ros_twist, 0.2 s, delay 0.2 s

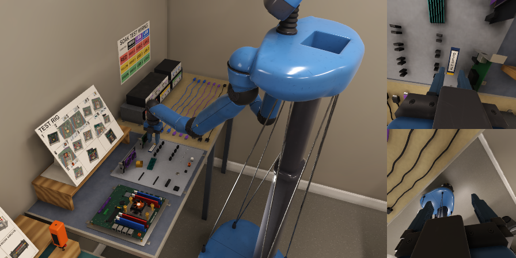R 360 -411 95, 0 0 -100, -29 -96 0, 94. L 608 99 40, 0 0 -100, 97 24 0, 34. Base. Camera -344 1247 1178, 42 -70 -58, -83 -55 5

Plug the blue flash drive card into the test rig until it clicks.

right_twist: {linear: {x: 0.000, y: 0.000, z: 0.000}, angular: {x: 0.00, y: 0.00, z: 0.00}}
right_gripper: {position: 0.094}
left_twist: {linear: {x: 0.002, y: -0.005, z: -0.073}, angular: {x: 0.00, y: 0.00, z: 0.00}}
left_gripper: {position: 0.031}
cmd_vel: {linear: {x: 0.000, y: 0.000}, angular: {z: 0.00}}
